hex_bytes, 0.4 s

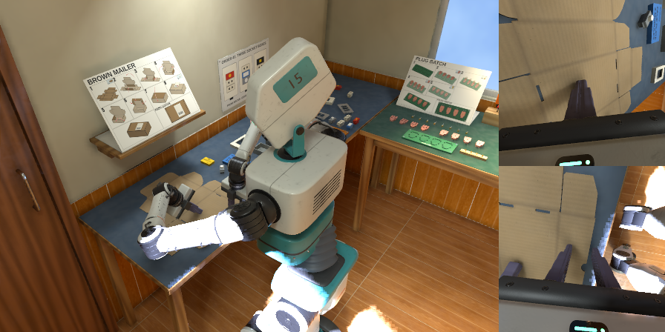R -94 1143 1242, -7 100 5, 78 8 -62, 42. L -257 1150 1284, 38 79 48, 52 -61 60, 0. Base. Camera 1167, -2 58 81, 100 4 0

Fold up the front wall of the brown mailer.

80F7F5833800800800AB77FF7E1826800800800F5F800800800
